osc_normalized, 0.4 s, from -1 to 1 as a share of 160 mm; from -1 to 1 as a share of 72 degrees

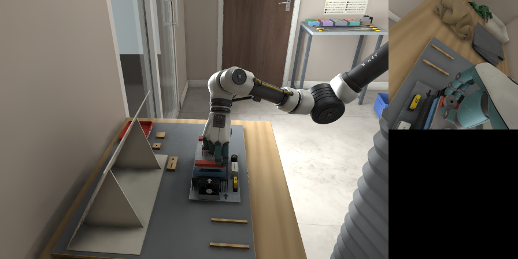R 505 -252 953, 0 0 -100, 38 93 0, 18, tips 16 29 124, 24 61 126, 6 62 124, -10 41 57, -22 41 51. Base. Camera 703 396 1466, -15 -84 -52, -98 19 -2

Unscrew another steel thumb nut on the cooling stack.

[0.002, 0.003, -0.002, -0.001, -0.001, -0.524, 0.56, -0.003, -0.010, 0.001, 0.000, 0.008, 0.000, 0.000, 0.010, 0.003, 0.000, 0.000, 0.000, 0.000, 0.000, 0.000, 0.000, 0.000, 0.000]
